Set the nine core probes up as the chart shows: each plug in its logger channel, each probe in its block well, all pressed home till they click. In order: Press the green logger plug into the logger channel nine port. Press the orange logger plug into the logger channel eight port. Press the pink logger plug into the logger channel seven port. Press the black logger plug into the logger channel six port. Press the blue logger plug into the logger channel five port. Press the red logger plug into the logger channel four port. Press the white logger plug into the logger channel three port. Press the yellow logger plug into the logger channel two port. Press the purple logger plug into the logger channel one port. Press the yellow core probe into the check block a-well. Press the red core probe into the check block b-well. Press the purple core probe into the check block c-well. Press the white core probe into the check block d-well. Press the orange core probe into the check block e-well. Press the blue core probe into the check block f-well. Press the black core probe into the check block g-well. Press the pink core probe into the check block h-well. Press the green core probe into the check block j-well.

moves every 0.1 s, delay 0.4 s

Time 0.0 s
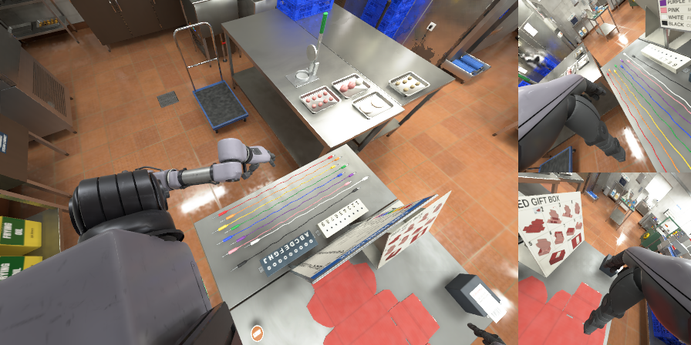C564 R650665192500600500587500550096t515488623i526605624m505606625r484606622l460602603e555638156 L504665330500600500413500450096t515512623i526395624m505394625r484394622l460398603e406634298 E561564

hold
R500497500 L500497500
R500491500e500491500 L500491500e500491500
R500483500e500482500 L500483500e500483498
R501477500e500477500 L500477500e500477500
R500474500e501478500 L500474500e498474506
R500475500e501478500 L500475500e499476505
R500479500e500480500 L500479500e500479501
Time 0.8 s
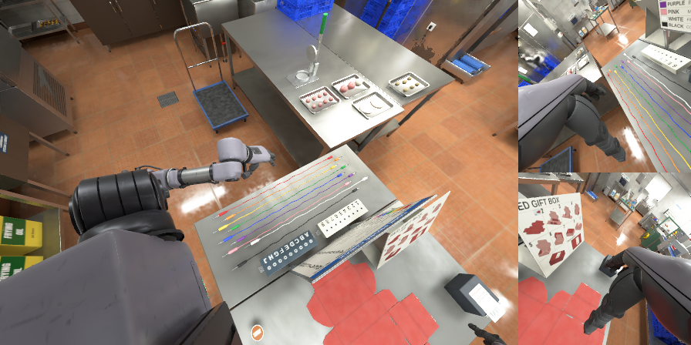C564 R650665192500600500587500550096t515488623i526605624m505606625r484606622l460602603e555638156 L504664330500600500413500450096t515512623i526395624m505394625r484394622l460398603e406634299 E561564

R500480500e500480500 L500480500e500479501
R500480500e500480500 L500480500e500479500
R500481500e499480500 L500482500e500481498
R500486499e498481500 L500486500e502485492
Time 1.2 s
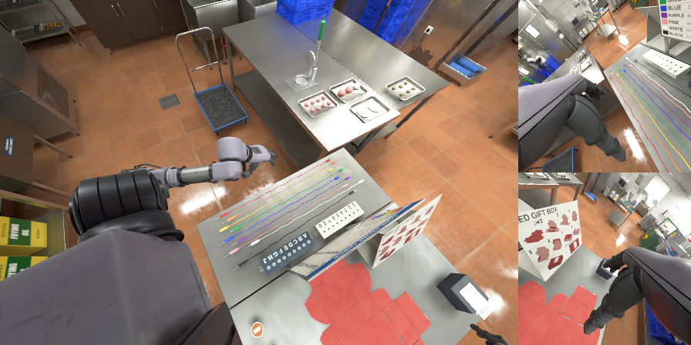C563 R646661194500600500588500548096t515488623i526605624m505606625r484606622l460602603e551636159 L502661335500600500412500452096t515512623i526395624m505394625r484394622l460398603e402631306 E561564

R500494500e498489501 Le502492493
L500499500
hold
hold
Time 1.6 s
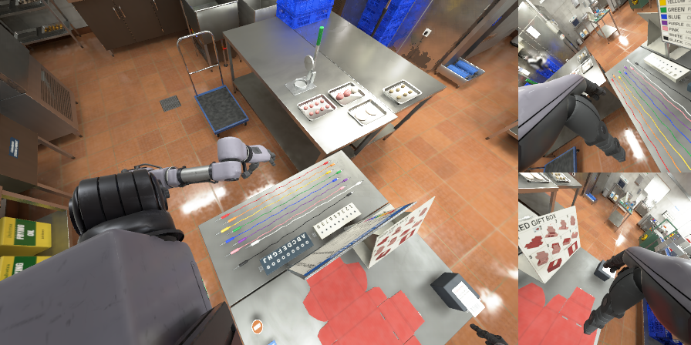C564 R644663193500600500588500547096t515488623i526605624m505606625r484606622l460602603e548638159 L501663335500600500412500453096t515512623i526395624m505394625r484394622l460398603e402633307 E561564

hold
R500496497499497498500 L502498502502503500500
R501493493497494495500 L505497505504507501500
R502489488494490492500 L508495509507512502500
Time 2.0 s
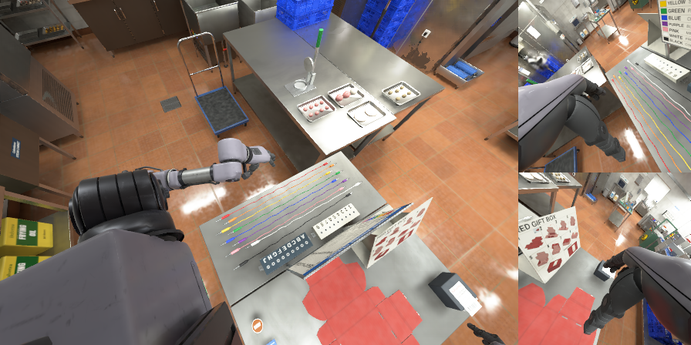C564 R645664198500600500588500547096t515488623i526605624m505606625r484606622l460602603e549636165 L503663341500600500412500453096t515512623i526395624m505394625r484394622l460398603e403633312 E561564

R502485484492486490500 L511493513510517502500
R500480482490482487500 L514490517513521502500
R500477483489480485500 L516488519515523502500
R499476485488479485500 L517485521516524502500
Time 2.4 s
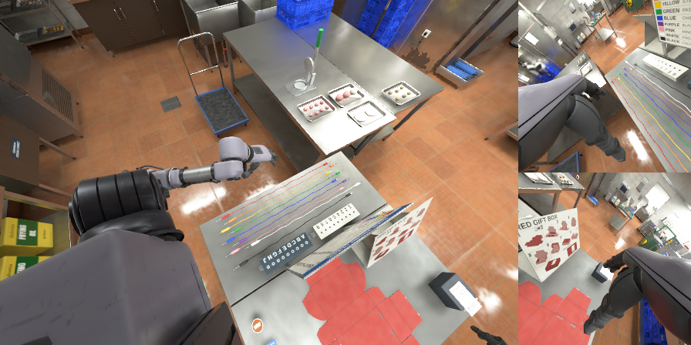C564 R645662196505600497585497552096t515488623i526605624m505606625r484606622l460602603e548636163 L504662343499600504409501459096t515512623i526395624m505394625r484394622l460398603e404633313 E561564

R497475487487478485500 L517483523517524502500
R496475491487478485500 L517481523518524502500
R495475493486478485500 L517480524519524502500
R493476496486478486500 L518478524519523501500
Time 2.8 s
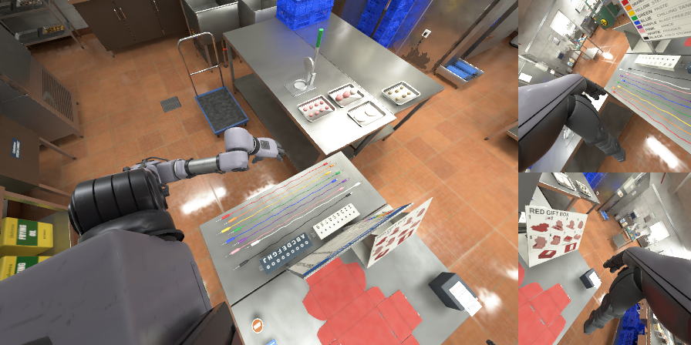C564 R646652189527595485566492574096t515488623i526605624m505606625r484606622l460602603e547634153 L510658351501597524400503491096t515512623i526395624m505394625r484394622l460398603e409631320 E561564

R491477499486478486500 L517476524520522501500
R490478502487478486500 L517474523520522501500
R488478505487478486500 L517472524521522501500
R486479508487478487500 L517470524522521500500
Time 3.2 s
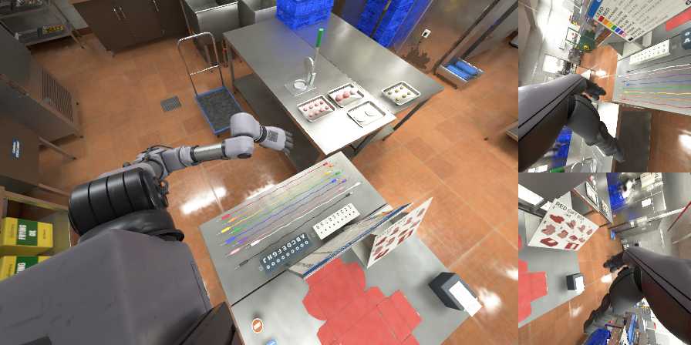C564 R645641185553582480537499593096t515488623i526605624m505606625r484606622l460602603e544630140 L518649362511587547404498527096t515512623i526395624m505394625r484394622l460398603e414627329 E561564

R485480510487478487500 L516469524522520500500
R486484509489481489500 L513471520519517500500
R489489508491485492500 L510477515515513500500
R492493506494490494500 L506484510510508500500
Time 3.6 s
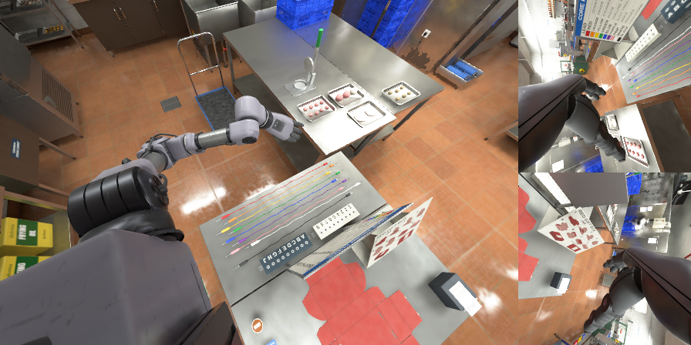C564 R642632186572567484511512599096t515488623i526605624m505606625r484606622l460602603e543623129 L526639371526573563415487551096t515512623i526395624m505394625r484394622l460398603e419622336 E561564

R495495504497494496500 L504490506506505499500
R497498502499497499500 L502496503503502499500
hold
L500500500500500500500
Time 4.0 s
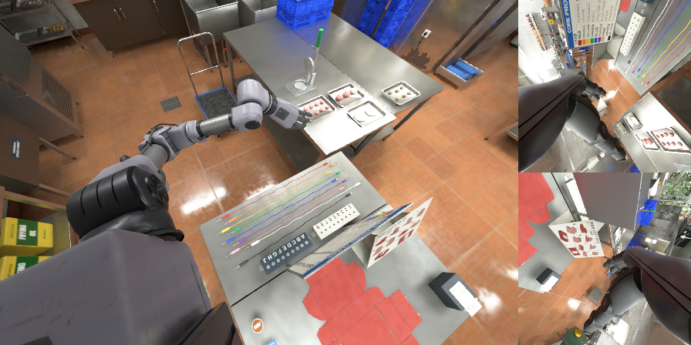C564 R636624191586551497485531594096t515488623i526605624m505606625r484606622l460602603e542617122 L533625380545553572431469566096t515512623i526395624m505394625r484394622l460398603e422617342 E561564

hold
hold
hold
B505502494
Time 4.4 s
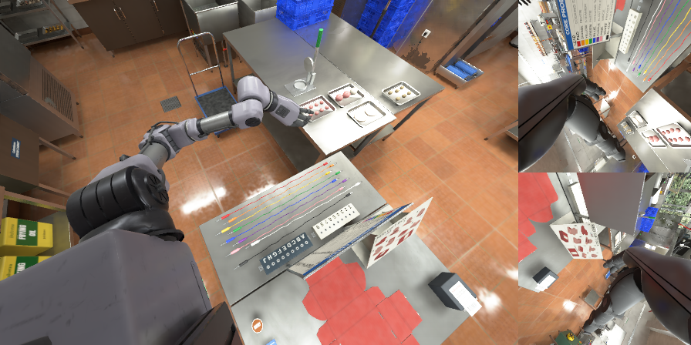C564 R635623192587549500482533593096t515488623i526605624m505606625r484606622l460602603e542615120 L534623382548549573433467566096t515512623i526395624m505394625r484394622l460398603e423616343 E561564

B513505482
B522508469
B530511458
B538514447
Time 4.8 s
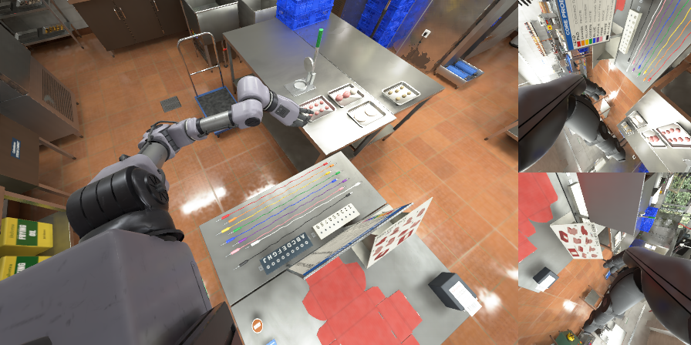C564 R635623191587550499482533593096t515488623i526605624m505606625r484606622l460602603e542615120 L534623382548549573433467567096t515512623i526395624m505394625r484394622l460398603e422615343 E561564

B545516438
B551517430
B554518426
B556519422
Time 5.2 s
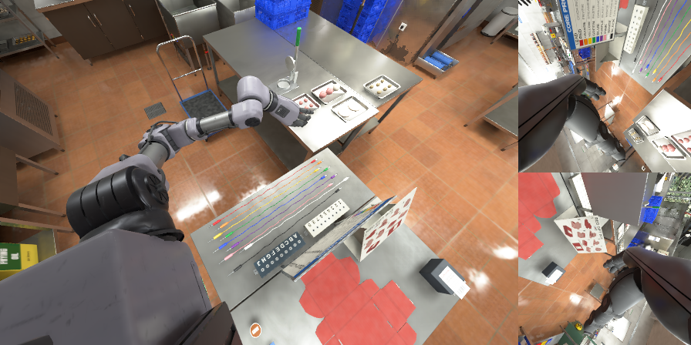C564 R637625180587550500482532593096t515488623i526605624m505606625r484606622l460602603e544617109 L535625370548549573433467566096t515512623i526395624m505394625r484394622l460398603e424617332 E561564

B555519423
B554518425
B551517429
B547516434
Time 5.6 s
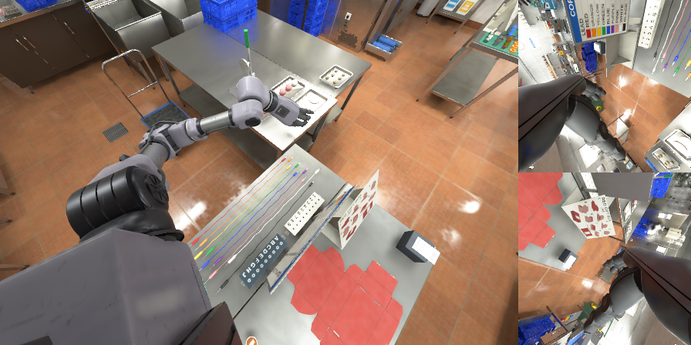C564 R637627182587550497484532593096t515488623i526605624m505606625r484606622l460602603e543618113 L541626375550549571435467568096t515512623i526395624m505394625r484394622l460398603e424619336 E561564

B541514443
B535512452
B526509464
B517507475
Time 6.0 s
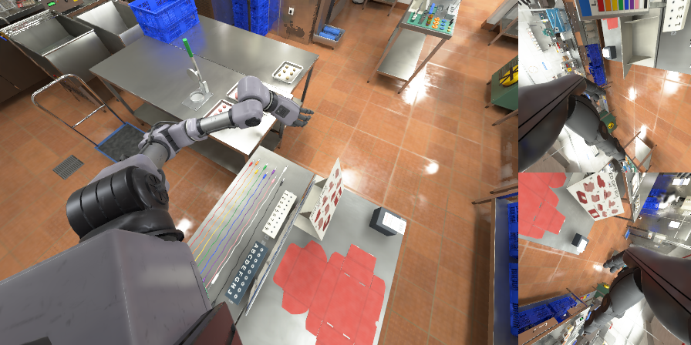C564 R638623187587550502480532592096t515488623i526605624m505606625r484606622l460602603e546614113 L532622375546549574431467565096t515512623i526395624m505394625r484394622l460398603e422615334 E561564

B508504487
B503504493
B505509487
B511517474
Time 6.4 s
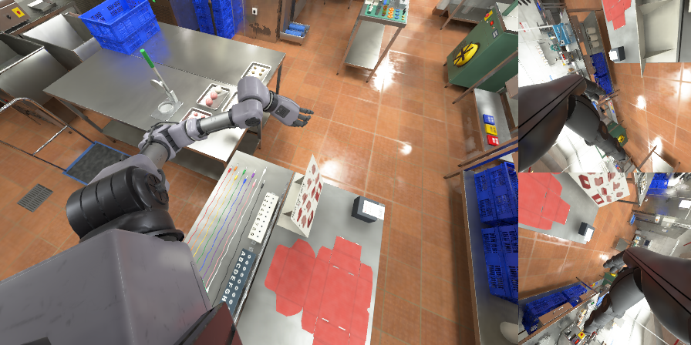C564 R632624186587550500481532593096t515488623i526605624m505606625r484606622l460602603e539616113 L529624375547549573432467566096t515512623i526395624m505394625r484394622l460398603e417617334 E561564

B517526461
B521534449
B525540440
B529544432
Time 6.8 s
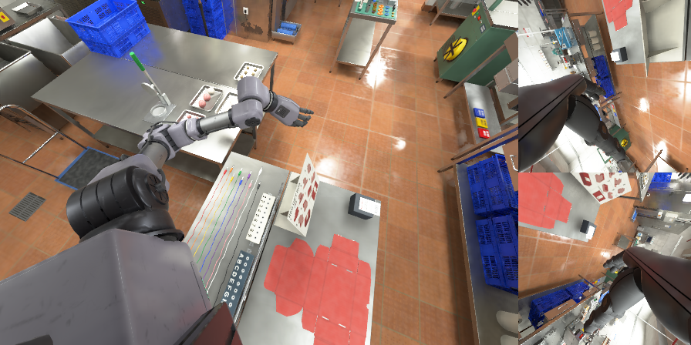C564 R635624186587550500481533593096t515488623i526605624m505606625r484606622l460602603e543616115 L532625376547549573432467566096t515512623i526395624m505394625r484394622l460398603e420617336 E561564

B532547426
B534550422
B534550423
B534550423
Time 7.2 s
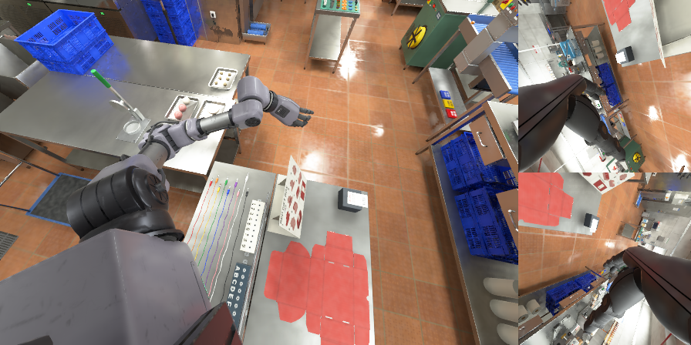C564 R634625189587550501481532593096t515488623i526605624m505606625r484606622l460602603e542616116 L531625378547549573432467566096t515512623i526395624m505394625r484394622l460398603e420617338 E561564

B531546429
B529543432
B525538440
B521532449
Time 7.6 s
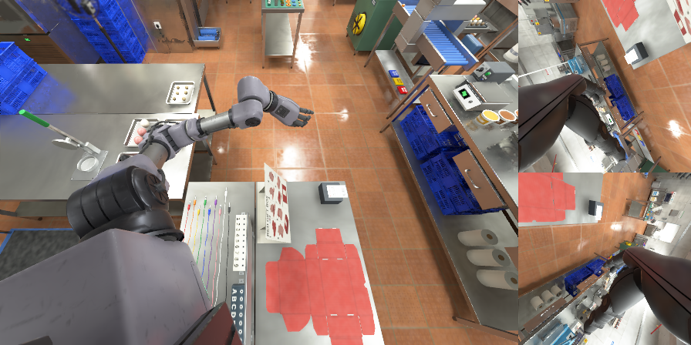C565 R637626186587550500481532593096t515488623i526605624m505606625r484606622l460602603e546617114 L535625376547549573433467566096t515512623i526395624m505394625r484394622l460398603e421618333 E561564

B516526460
B511518473
R500500499 B506510486
B501505493
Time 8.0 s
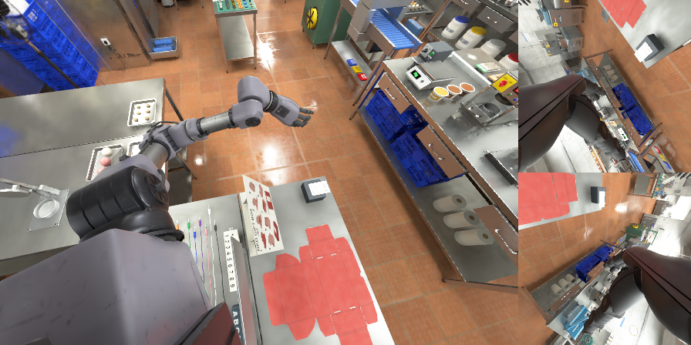C564 R638624192587550500482532593096t515488623i526605624m505606625r484606622l460602603e546616120 L536624382548549573433467566096t515512623i526395624m505394625r484394622l460398603e423617341 E561564

B498508488
B497518476
B497529463
B496539451
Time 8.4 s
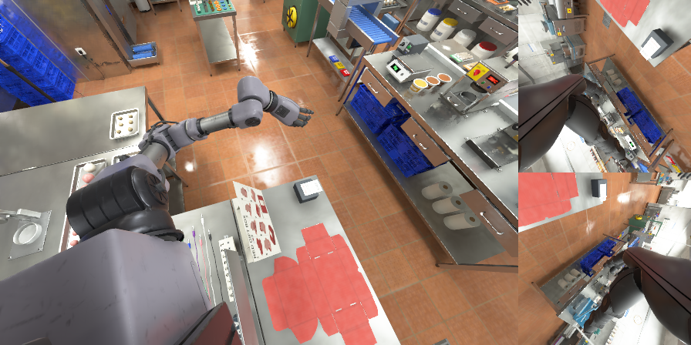C564 R636626189587550501480532593096t515488623i526605624m505606625r484606622l460602603e544618116 L531626378547549573432467565096t515512623i526395624m505394625r484394622l460398603e421619337 E561564

B495546442
B494552434
B494557427
B495559425
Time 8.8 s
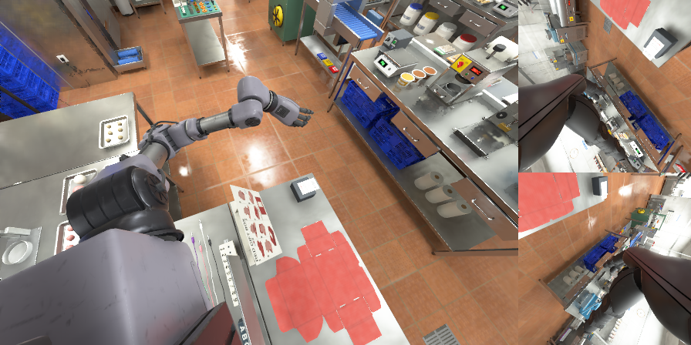C565 R636624186587550499483532593096t515488623i526605624m505606625r484606622l460602603e545616116 L536624377548549572433467567096t515512623i526395624m505394625r484394622l460398603e424617338 E561564

B495561422
B495561422
B495557426
B495552433
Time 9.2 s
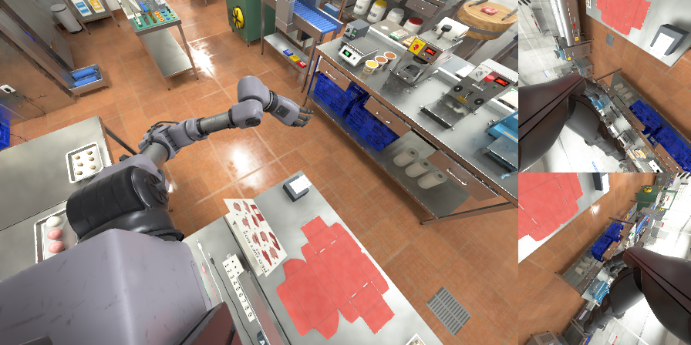C563 R634623185587550499483532593096t515488623i526605624m505606625r484606622l460602603e545614114 L534623376548549572433467567096t515512623i526395624m505394625r484394622l460398603e422615335 E561564

B495546441
B495540448
B496531459
B497521473
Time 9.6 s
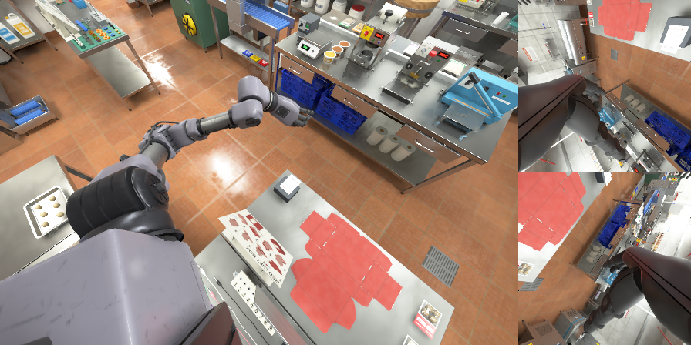C564 R634625186587550499483532593096t515488623i526605624m505606625r484606622l460602603e544616115 L535625377548549572433467567096t515512623i526395624m505394625r484394622l460398603e422617336 E561564

B499511485
B498505493
L501500499 B493506489
B486512477
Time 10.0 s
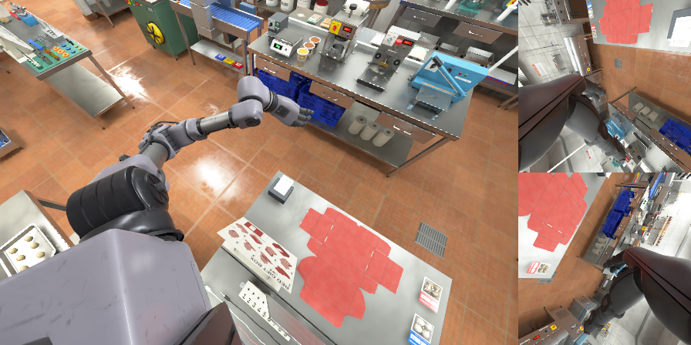C564 R635623185587550500482532593096t515488623i526605624m505606625r484606622l460602603e543615114 L532623375547549573433467566096t515512623i526395624m505394625r484394622l460398603e421615335 E561564

B479520463
B473528451
B468533442
B465537435
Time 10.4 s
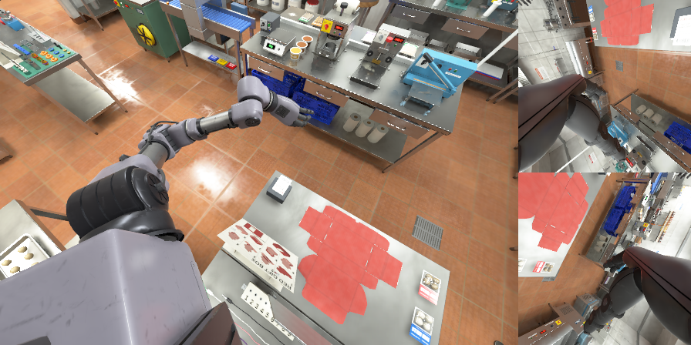C564 R633623183587550499482532593096t515488623i526605624m505606625r484606622l460602603e541615112 L532623373548549572433467567096t515512623i526395624m505394625r484394622l460398603e421615335 E561564

B462541429
B460543425
B458544422
B459543424
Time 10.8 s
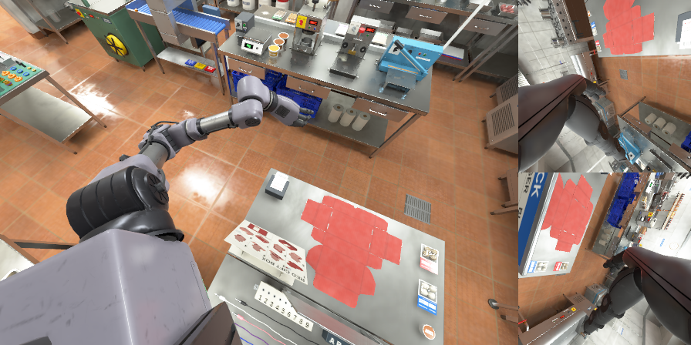C563 R637624189587550501480532593096t515488623i526605624m505606625r484606622l460602603e544616117 L532624378547549573432467565096t515512623i526395624m505394625r484394622l460398603e422617338 E561564

B461542426
B464538433
B467535438
B472529448
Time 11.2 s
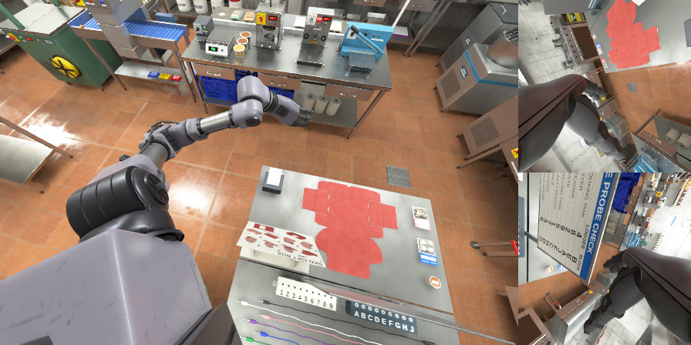C564 R635625184587550499483532593096t515488623i526605624m505606625r484606622l460602603e547617116 L535625375548549572433467567096t515512623i526395624m505394625r484394622l460398603e424618336 E561564

B478523459
B484515471
B491508484
hold
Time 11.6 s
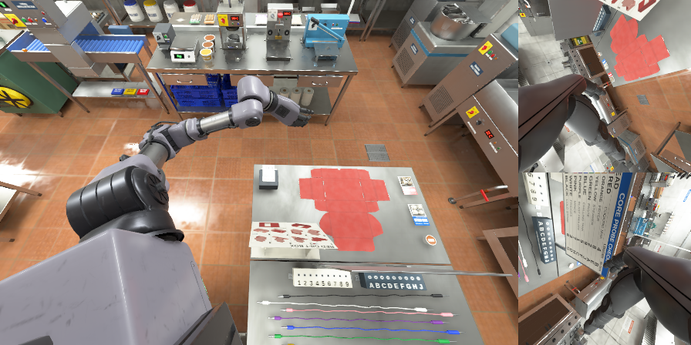C564 R637623187587550500481532593096t515488623i526605624m505606625r484606622l460602603e548615117 L535623377547550573433467566096t515512623i526395624m505394625r484394622l460398603e424616337 E561564

hold
hold
hold
hold
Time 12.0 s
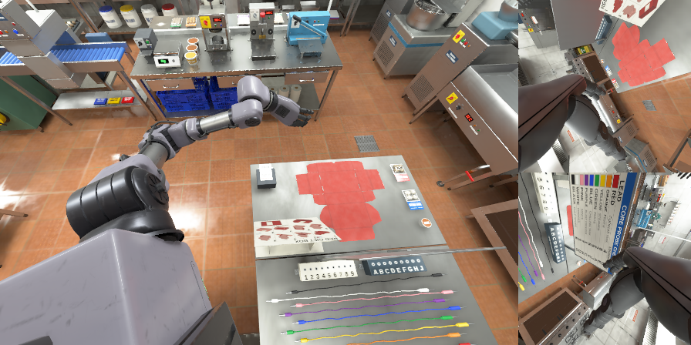C564 R637625188587550501480532593096t515488623i526605624m505606625r484606622l460602603e545616115 L532625376547549573432467565096t515512623i526395624m505394625r484394622l460398603e422617336 E561564

E499500
E488501
E467502
E438503
E407504
E380506
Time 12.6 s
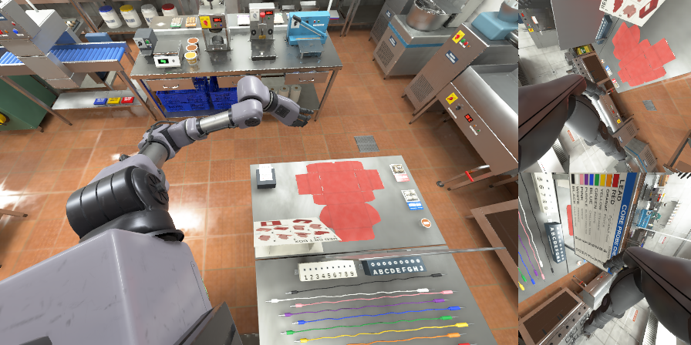C564 R637625188587550501480532592096t515488623i526605624m505606625r484606622l460602603e545617115 L532624376547549573432467565096t515512623i526395624m505394625r484394622l460398603e422617336 E561564

E358507
E344508
E336508
E337508
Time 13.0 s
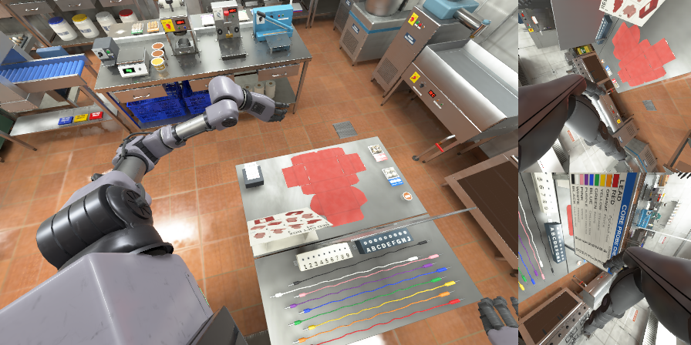C564 R643624203586550514467532589096t515488623i526605624m505606625r484606622l460602603e563616117 L511624374535549580423467554096t515512623i526395624m505394625r484394622l460398603e408616317 E549565

E345508
E363507
E386506
E415504
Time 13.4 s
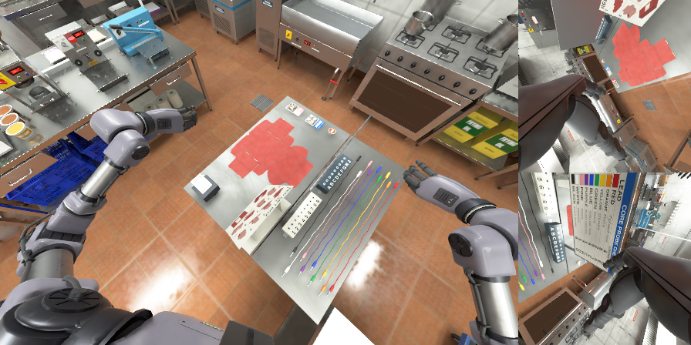C566 R632622297562550561422532553096t515488623i526605624m505606625r484606622l460602603e616614180 L426622360483549585405467500096t515512623i526395624m505394625r484394622l460398603e374614254 E512566

E447503
hold
hold
hold
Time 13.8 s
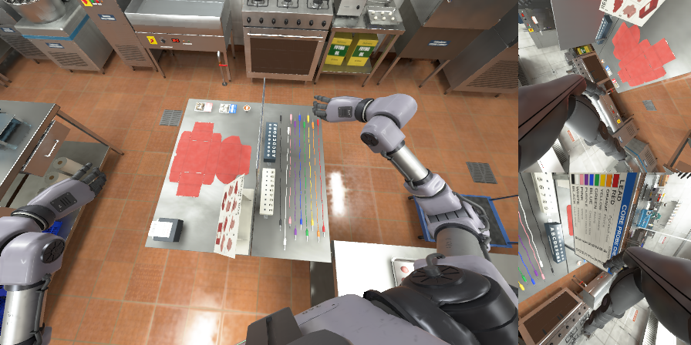C568 R567624365512550586406532494096t515488623i526605624m505606625r484606622l460602603e625616263 L365624290434549557425467442096t515512623i526395624m505394625r484394622l460398603e388617175 E476568

hold
hold
hold
hold
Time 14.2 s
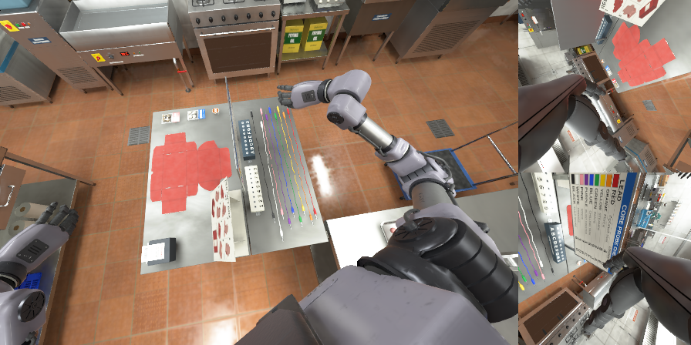C568 R534622377493550587409532474096t515488623i526605624m505606625r484606622l460602603e612614290 L353622260424549542439467427096t515512623i526395624m505394625r484394622l460398603e400614152 E466569

Lm500504500
Lm500524497r501516501l501505502
Lm500551480r504544492l506528506
Li500501500m500555456r505562465l512557490
Lm500534456r503548448l511558461
Lm500512473r501522457l506533454
Lm500503492l501507469
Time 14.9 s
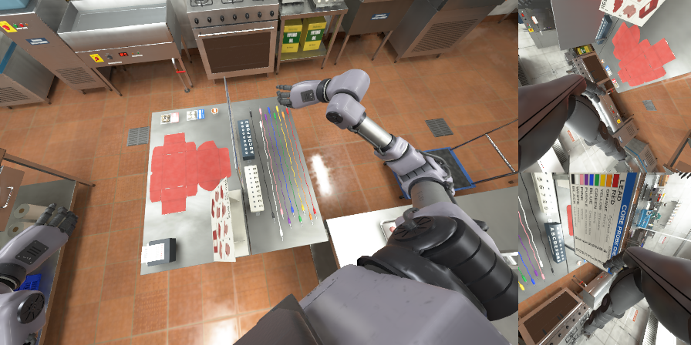C568 R533622377493550587409532474096t515488623i526605624m505606625r484606622l460602603e612614290 L353622259423549541440467427095t515512623i526395624m505410624r485403623l461402605e401614152 E466569

Lm500501495r500500492l499498488
Lr500499496l500500495
Rm500496500 Lm500500497
Rm500476497r501484501l501495502
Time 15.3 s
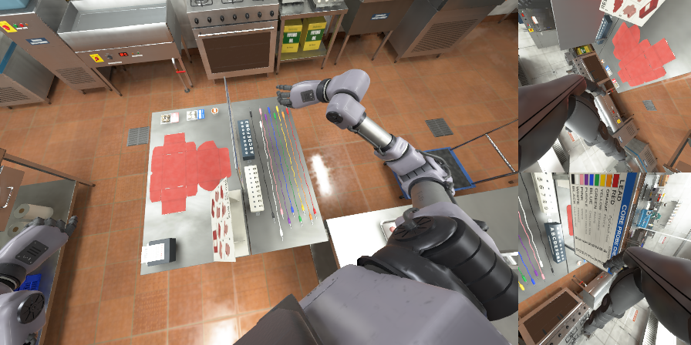C568 R533622377493550587409532474096t515488623i526605624m505606625r484606622l460602603e612614290 L353622259423549541440467427072t515512623i526396624m505456578r489461572l473463567e401614152 E466569

Rm500449480r504456492l506472506
Ri500499500m500445456r505438465l512443490
Rm500465456r503452448l511442461
Rm500488473r501478457l506467454
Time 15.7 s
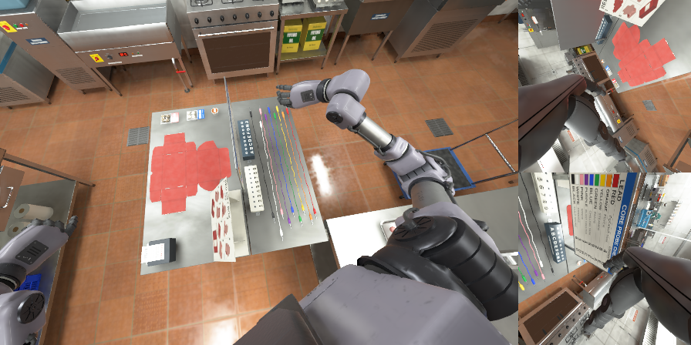C568 R533622377493550587409532474096t515488623i526605624m505604625r484606622l460602603e612614290 L353622259423549541440467427072t515512623i526396624m505456574r489460566l473463560e401614152 E466569

Rm500497492l501493469
Rm500499495r500500492l499502488
Rt500501500i500496501r500501496l500500495
R500504499498498500500t500504501i499491501
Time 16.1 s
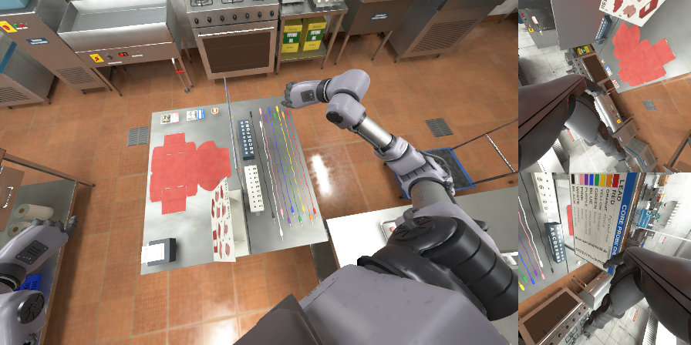C568 R533622377493550587409532474072t515488623i526604625m505546586r489543590l472545594e612614290 L353622259423549541440467427072t515512623i526396624m505456574r489460566l473463559e401614152 E466569

R500509497496495500500t500507501i499489501
R502515494493491501500t500509501i499489500
R504519490489488503500t500511501i499490495
R509518488485488507500t500511497i499489490
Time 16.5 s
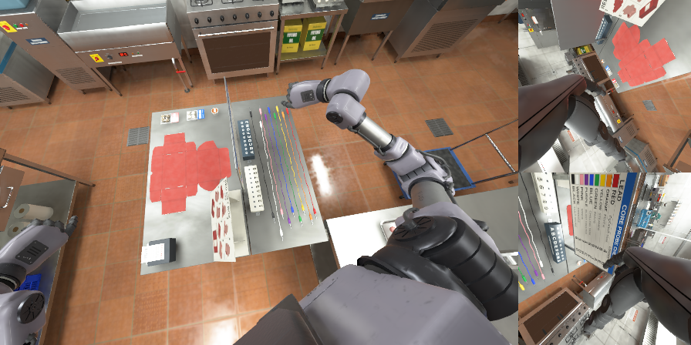C568 R533622377493550587409533474071t515488623i526604625m505544575r489539567l473538561e612614290 L353622259423549541440467427072t515512623i526396624m505456574r489460566l473463559e401614152 E466569

R512514488483490510500t500511492i499490486
R515506493484494512500t500511488i499491489
R514496499486500513500t500510487i499491494
R512490504490504511500t500510491i499490498
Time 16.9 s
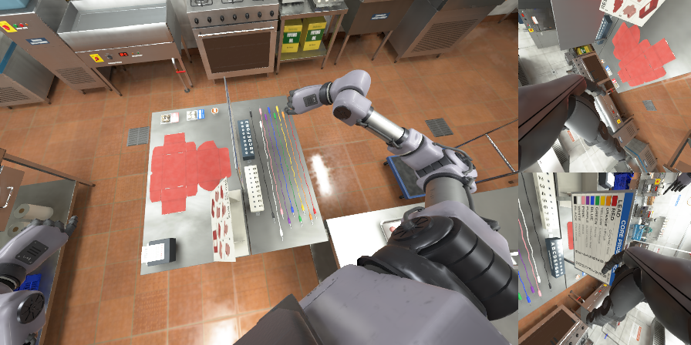C568 R533628374482558579413527460053t515498624i524589625m505544574r489540566l473537559e618605291 L353622259423549541440467427072t515512623i526396624m505456574r489460566l473463559e401614152 E466569

R508491506494505507500t500510495i499490499
R504494504497504503500t500510499i499495500
R502497502499502501500t500510500i499495500
R501498501499501501500t500501499i500498499
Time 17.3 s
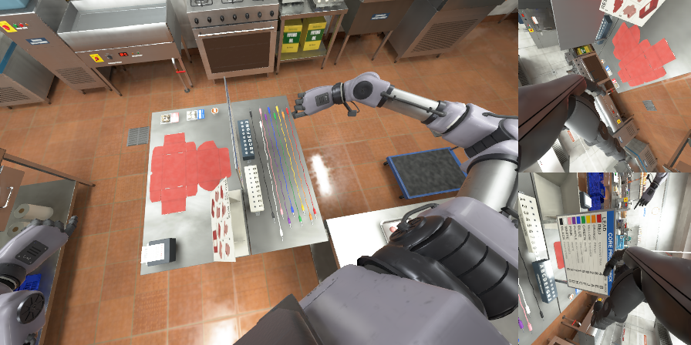C568 R538632370465569564414503449031t515513613i523575610m505544574r489540566l473537559e627579294 L353622259423549541440467427072t515512623i526396624m505456574r489460566l473463559e401614152 E466569

Rt501506497i499490495m500500498r500500498l500501498
R500500500500500500500t500497500i500498500m500500501r500500499l500501500
Rt500501501m500500501r500500501l500500501
Rt499501502m500500501r500500501
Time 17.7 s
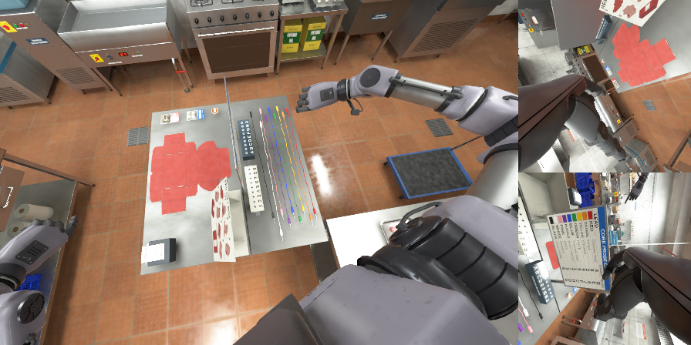C568 R540629372464570562411494455013t515526609i523565610m505544574r489540566l473537559e627568296 L353622259423549541440467427072t515512623i526396624m505456574r489460566l473463559e401614152 E466569

R500501500t500503499i500498499 L500501500
R500505500t501511496i499490495m500500497r500500497l500500498e500507500 L500505500e500505500
R500510500t500501500i500501501m500500499r500500499l500500499e500511500 L500510500e500510500
R500515500t500499501i500504502m500500501r500500501e500515500 L500515500e499515500
